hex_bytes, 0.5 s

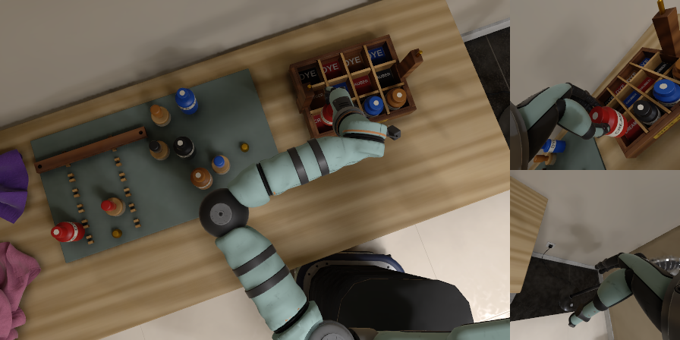R 763 926 93, 0 100 0, 31 0 95, 81, tips 13 -10 103, 18 89 104, 3 90 105. L 180 1017 261, -2 100 2, 28 3 -96, 28, tips 13 -19 105, 18 -59 106, 3 -60 105. Base. Camera 1978, 0 99 12, 100 0 0

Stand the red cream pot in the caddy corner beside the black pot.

8057FD7FD80080080000080080080080080080080080080080880C97980581380FD7680080080080080080080C8117F9800800800
